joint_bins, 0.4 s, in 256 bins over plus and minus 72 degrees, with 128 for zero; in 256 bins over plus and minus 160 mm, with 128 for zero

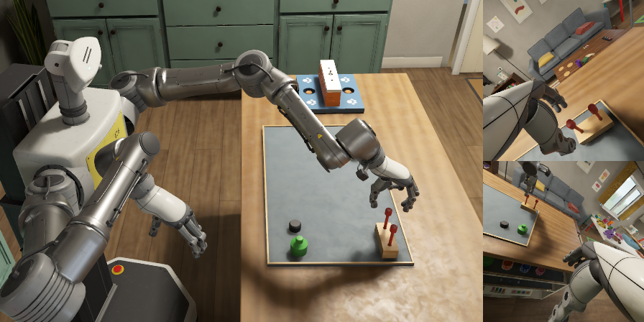R joints 94 82 -52 144 -90 99 -85, 378 -220 195, 0 0 -100, 98 -21 0, 104, tips 9 -10 133, 25 112 135, 7 113 135, -11 113 131. L joints 104 28 -102 62 81 -59 73, 861 56 124, 0 0 -100, -98 -18 0, 62, tips 12 -12 134, 26 -90 136, 6 -89 136, -11 -43 71. Torso joints 557. Base. Camera 699 -944 1052, -17 75 -63, 98 21 -2

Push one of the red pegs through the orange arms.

128 128 128 128 128 128 128 255 128 128 128 128 128 128 128 128 128 128 128 128 126 127 128 128 126 129 129 77 130 119 128 128 139 128 128 139 128 128 128 128 128 128 128 128
